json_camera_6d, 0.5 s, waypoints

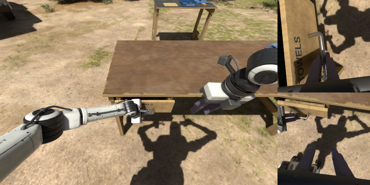R 248 72 474, -9 49 87, 100 4 8, 46. L 29 139 774, 29 26 92, 1 96 -27, 12. Base. Head 0 49. Camera 1365, 0 -66 -75
{"right": {"position": [0.248, 0.072, 0.474], "rotation": [-0.009, -0.873, 0.488, 0.996, 0.035, 0.082], "gripper": 0.046}, "left": {"position": [0.029, 0.139, 0.774], "rotation": [0.957, -0.087, -0.275, 0.009, 0.962, -0.271], "gripper": 0.012}, "base": [0.000, 0.000, 0.000], "head": [0.002, 0.850]}

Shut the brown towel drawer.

{"right": {"position": [0.248, 0.072, 0.475], "rotation": [-0.009, -0.872, 0.489, 0.996, 0.036, 0.082], "gripper": 0.046}, "left": {"position": [0.030, 0.131, 0.783], "rotation": [0.960, -0.079, -0.270, 0.005, 0.965, -0.263], "gripper": 0.008}, "base": [0.000, 0.000, 0.000], "head": [0.002, 0.850]}
